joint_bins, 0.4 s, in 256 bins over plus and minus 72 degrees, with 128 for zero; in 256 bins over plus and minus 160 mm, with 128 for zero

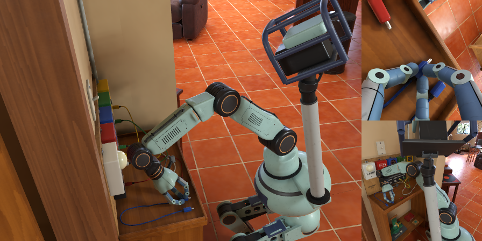R joints -16 26 75 8 95 -98, 434 166 20, -52 6 -85, -32 91 26, 9, tips 0 -14 147, 9 5 145, -11 8 147. Torso joints 19. Base. Camera 589 1074 966, -15 -82 -55, -98 21 -5

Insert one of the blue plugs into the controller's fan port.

128 127 128 128 130 128 0 128 129 127 129 128 128 129 127 127 128 128 128 128
